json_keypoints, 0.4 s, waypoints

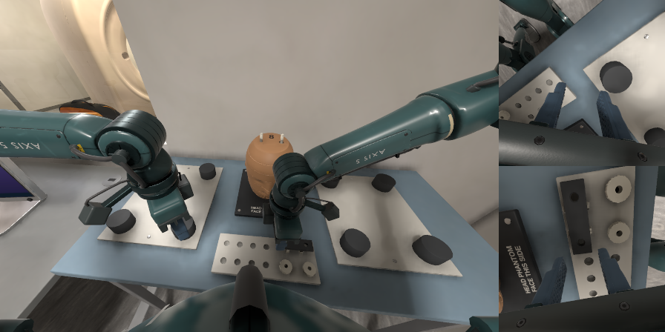R 321 -75 57, 0 0 -100, -100 0 0, 43. L 304 148 137, 0 0 -100, 82 57 0, 42. Base. Head 0 40. Camera 114 -1 460, 76 0 -64, 0 -100 0
{"right": {"points": [320.5, -74.8, 177.1, 352.2, -75.0, 57.2, 289.5, -74.7, 57.0]}, "left": {"points": [303.9, 148.5, 257.4, 329.4, 166.0, 137.4, 278.5, 130.7, 137.4]}, "base": [0.0, 0.0, 0.000], "head": [0.001, 0.701]}

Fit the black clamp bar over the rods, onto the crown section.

{"right": {"points": [320.6, -73.9, 177.1, 352.2, -74.2, 57.2, 289.6, -74.0, 57.1]}, "left": {"points": [304.0, 149.5, 257.1, 329.5, 166.8, 137.1, 278.6, 131.5, 137.2]}, "base": [2.2, -13.9, -0.106]}
